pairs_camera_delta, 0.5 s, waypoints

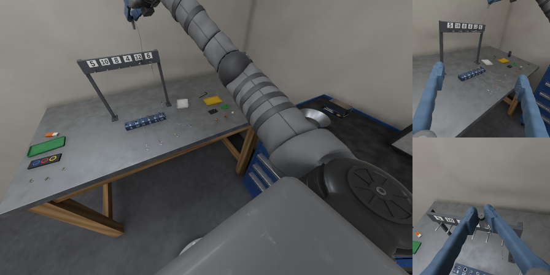R -301 -491 553, -67 -19 72, 68 -54 49, 10. L -531 43 294, 34 -62 70, 94 25 -24, 124. Camera 566, 0 -68 -73

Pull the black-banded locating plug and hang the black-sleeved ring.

R: position x=+35 y=+121 z=+10 rotation rx=-5.8 ry=+2.4 rz=-6.0 grip=-10 | L: position x=+0 y=+0 z=+0 rotation rx=-0.1 ry=+0.0 rz=+0.0
